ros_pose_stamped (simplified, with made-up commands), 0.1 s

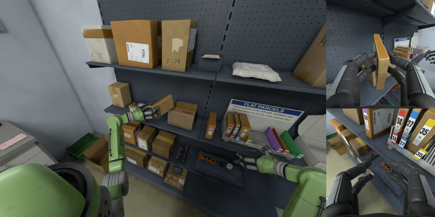R 617 -234 1094, 58 55 -60, 72 -69 7, 40, tips 18 -28 147, 18 28 147, -18 28 147, -18 -28 146. L 636 314 1251, 76 -64 6, -64 -77 -5, 18, tips 18 17 147, 18 -17 147, -18 -17 147, -18 17 146. Base. Head 23 34. Camera 115 36 1651, 76 33 -56, 40 -92 0
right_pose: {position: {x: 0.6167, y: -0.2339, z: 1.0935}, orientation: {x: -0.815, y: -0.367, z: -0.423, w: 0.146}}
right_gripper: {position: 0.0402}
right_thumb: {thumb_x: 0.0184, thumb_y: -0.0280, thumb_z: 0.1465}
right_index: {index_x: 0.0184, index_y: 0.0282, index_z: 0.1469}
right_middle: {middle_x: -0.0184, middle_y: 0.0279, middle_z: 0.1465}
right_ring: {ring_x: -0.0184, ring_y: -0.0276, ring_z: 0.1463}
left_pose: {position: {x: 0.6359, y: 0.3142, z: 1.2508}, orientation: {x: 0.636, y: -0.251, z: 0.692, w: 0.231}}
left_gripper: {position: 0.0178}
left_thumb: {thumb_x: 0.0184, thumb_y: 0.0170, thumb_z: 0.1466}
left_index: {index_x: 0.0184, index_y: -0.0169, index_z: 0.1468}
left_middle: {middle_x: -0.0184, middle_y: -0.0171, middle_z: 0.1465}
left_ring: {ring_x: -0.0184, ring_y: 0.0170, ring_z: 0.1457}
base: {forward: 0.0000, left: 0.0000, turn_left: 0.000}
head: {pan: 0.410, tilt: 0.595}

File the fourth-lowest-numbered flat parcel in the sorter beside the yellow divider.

right_pose: {position: {x: 0.6088, y: -0.2216, z: 1.0866}, orientation: {x: -0.771, y: -0.427, z: -0.437, w: 0.182}}
right_gripper: {position: 0.0403}
right_thumb: {thumb_x: 0.0184, thumb_y: -0.0278, thumb_z: 0.1465}
right_index: {index_x: 0.0184, index_y: 0.0283, index_z: 0.1468}
right_middle: {middle_x: -0.0184, middle_y: 0.0282, middle_z: 0.1465}
right_ring: {ring_x: -0.0184, ring_y: -0.0277, ring_z: 0.1463}
left_pose: {position: {x: 0.6121, y: 0.2792, z: 1.2356}, orientation: {x: 0.616, y: -0.313, z: 0.668, w: 0.277}}
left_gripper: {position: 0.0034}
left_thumb: {thumb_x: 0.0184, thumb_y: 0.0098, thumb_z: 0.1441}
left_index: {index_x: 0.0184, index_y: -0.0052, index_z: 0.1426}
left_middle: {middle_x: -0.0184, middle_y: -0.0073, middle_z: 0.1431}
left_ring: {ring_x: -0.0184, ring_y: 0.0084, ring_z: 0.1429}
head: {pan: 0.408, tilt: 0.596}
